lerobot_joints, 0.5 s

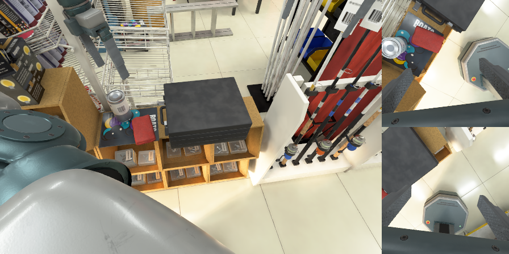R joints 109 -4 -87 54 -75 102 -120, 665 96 581, 0 0 -100, 0 -100 0, 128. L joints 49 103 -48 118 108 -83 14, 372 545 420, 4 -18 -98, -7 -98 18, 128. Torso joints 738. Camera 113 47 819, 46 35 -82, 60 -80 0
{"right_j1.pos": 109.2, "right_j2.pos": -4.3, "right_j3.pos": -86.9, "right_j4.pos": 53.6, "right_j5.pos": -75.3, "right_j6.pos": 102.4, "right_j7.pos": -119.9, "right_grip.pos": 100, "left_j1.pos": 49.2, "left_j2.pos": 103.1, "left_j3.pos": -47.7, "left_j4.pos": 117.9, "left_j5.pos": 107.8, "left_j6.pos": -82.6, "left_j7.pos": 13.6, "left_grip.pos": 100, "t1.pos": 738.0}

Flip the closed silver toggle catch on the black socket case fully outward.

{"right_j1.pos": 109.3, "right_j2.pos": -4.3, "right_j3.pos": -86.9, "right_j4.pos": 53.6, "right_j5.pos": -75.3, "right_j6.pos": 102.5, "right_j7.pos": -119.9, "right_grip.pos": 100, "left_j1.pos": 58.9, "left_j2.pos": 92.0, "left_j3.pos": -66.4, "left_j4.pos": 118.0, "left_j5.pos": 96.9, "left_j6.pos": -77.9, "left_j7.pos": 8.4, "left_grip.pos": 100, "t1.pos": 737.3}
